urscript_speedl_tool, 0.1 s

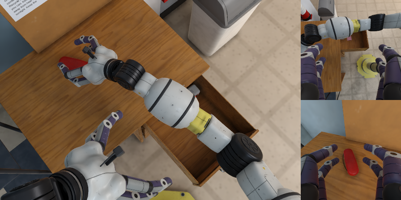R -321 1047 486, -75 50 43, 49 0 87, 96, tips 29 -61 235, 29 61 234, -29 61 235, -29 -61 234. L -44 771 59, 48 81 34, 60 -1 -80, 202, tips 29 117 235, 29 -117 234, -29 -117 234, -29 117 234. Camera 1396, 0 96 27, 100 0 0

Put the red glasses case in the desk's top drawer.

speedl(in_tool([-0.054, -0.005, 0.067, 0.00, 0.00, 0.00]), a=5) # right
rq_move(133) # right
set_thumb([0.000, 0.000, 0.000]) # right
set_index([0.000, 0.000, 0.000]) # right
set_middle([0.000, 0.000, 0.000]) # right
set_ring([0.000, 0.000, 0.000]) # right
speedl(in_tool([0.000, 0.000, 0.000, 0.00, 0.00, 0.00]), a=5) # left
rq_move(0) # left
set_thumb([0.000, 0.000, 0.000]) # left
set_index([0.000, 0.000, 0.000]) # left
set_middle([0.000, 0.000, 0.000]) # left
set_ring([0.000, 0.000, 0.000]) # left
